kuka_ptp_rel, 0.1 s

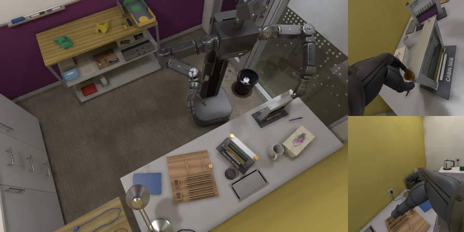R joints 90 85 -72 119 37 -60 118, 561 -402 1297, 80 28 -53, 47 -84 27, 81, tips 13 -10 103, 18 89 104, 3 90 105, -11 90 102, -24 88 86. L joints 43 86 -59 107 86 -41 -6, 465 392 985, -2 2 -100, -91 42 3, 18, tips 12 -18 104, 13 -60 105, 6 -37 55, -8 -35 50, -18 -34 45. Torso joints 802. Base. Camera 1046 -633 2291, -43 8 -90, 22 98 -2

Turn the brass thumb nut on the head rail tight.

L: PTP_REL {A1 -0.18, A2 -1.25, A3 0.44, A4 2.38, A5 -9.05, A6 -6.58, A7 16.13}
L: GRIP(18.8)
L: SET_middle({middle_x 0.0, middle_y -1.0, middle_z 1.2})
L: SET_ring({ring_x 0.0, ring_y 1.0, ring_z 1.0})
